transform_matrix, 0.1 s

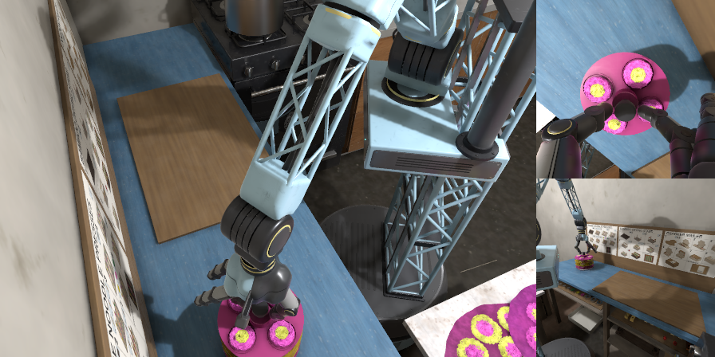R 368 578 176, 1 0 -100, 98 -18 1, 38, tips 0 -32 176, 30 116 164, 0 29 178, -30 116 164. Base. Camera 294 915 947, 11 -66 -75, -99 -15 -1
matrix: 0.182 0.983 0.008 0.368 0.983 -0.182 0.001 0.578 0.003 0.008 -1.000 0.176; gripper: 0.038; thumb: 0.000 -0.032 0.176; index: 0.030 0.116 0.164; middle: 0.000 0.029 0.178; ring: -0.030 0.116 0.164
base: 0.000 0.000 0.000

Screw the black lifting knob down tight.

matrix: -0.272 0.962 -0.001 0.368 0.962 0.272 0.000 0.578 0.000 -0.001 -1.000 0.176; gripper: 0.039; thumb: 0.000 -0.033 0.176; index: 0.030 0.123 0.158; middle: 0.000 0.030 0.178; ring: -0.030 0.124 0.158
